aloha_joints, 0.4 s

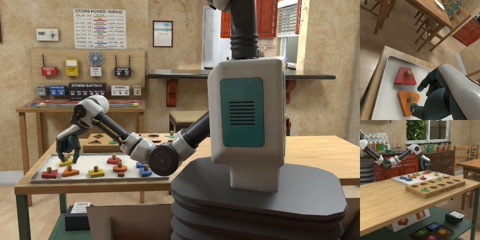R joints 44 -11 83 -10 -85 0, 641 -149 60, 0 0 -100, 100 4 0, 15, tips 15 25 124, 15 69 125, 7 43 74, -10 40 66, -22 39 59. Torso joints 283. Base. Camera -95 854 461, 30 -93 -21, -95 -31 2
[0.770, -0.194, 1.453, -0.173, -1.487, -0.007, 0.16, 0.015, 0.025, 0.124, 0.015, 0.069, 0.125, 0.007, 0.043, 0.074, -0.010, 0.040, 0.066, -0.022, 0.039, 0.059, 0.283, 0.000, 0.000, 0.000]

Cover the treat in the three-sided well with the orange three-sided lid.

[0.735, -0.189, 1.421, -0.170, -1.421, -0.002, 0.10, 0.015, 0.029, 0.124, 0.015, 0.064, 0.125, 0.006, 0.043, 0.074, -0.010, 0.040, 0.066, -0.022, 0.039, 0.059, 0.283, 0.000, 0.000, 0.000]
